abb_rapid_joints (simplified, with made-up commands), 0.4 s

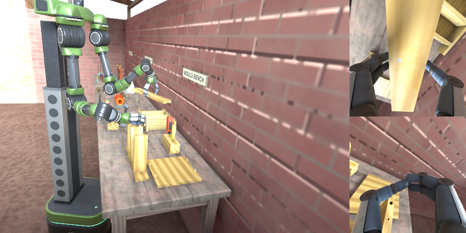R joints 44 -3 106 61 -97 -19, 545 -373 327, 97 21 -10, 22 -72 66, 0, tips 0 -7 129, 12 5 129, -12 8 131. L joints -15 10 123 -37 -108 -140, 489 179 349, -3 2 -100, 70 72 -1, 68, tips 0 43 145, 12 -43 146, -12 -43 146. Torso joints 749. Base. Camera 720 -1508 745, -2 95 -31, 100 5 8
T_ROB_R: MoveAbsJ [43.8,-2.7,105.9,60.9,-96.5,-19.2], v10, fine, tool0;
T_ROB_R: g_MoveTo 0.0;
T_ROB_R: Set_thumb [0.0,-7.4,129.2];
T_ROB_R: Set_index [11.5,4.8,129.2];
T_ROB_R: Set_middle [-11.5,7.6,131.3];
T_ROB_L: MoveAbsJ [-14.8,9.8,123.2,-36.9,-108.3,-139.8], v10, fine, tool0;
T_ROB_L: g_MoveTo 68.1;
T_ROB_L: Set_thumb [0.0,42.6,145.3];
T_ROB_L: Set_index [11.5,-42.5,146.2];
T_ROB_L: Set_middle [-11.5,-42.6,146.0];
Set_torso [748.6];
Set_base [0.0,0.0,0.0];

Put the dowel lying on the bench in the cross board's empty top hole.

T_ROB_R: MoveAbsJ [44.0,-3.3,100.4,60.3,-93.4,-24.4], v100, fine, tool0;
T_ROB_R: Set_thumb [0.0,-5.2,128.0];
T_ROB_R: Set_index [11.5,4.5,129.1];
T_ROB_R: Set_middle [-11.5,2.4,127.8];
T_ROB_L: MoveAbsJ [-14.8,9.9,123.3,-37.0,-108.5,-139.9], v10, fine, tool0;
T_ROB_L: g_MoveTo 53.1;
T_ROB_L: Set_thumb [0.0,6.8,137.0];
T_ROB_L: Set_index [11.5,-11.3,138.5];
T_ROB_L: Set_middle [-11.5,-11.3,139.3];
Set_base [-0.1,-0.1,0.0];
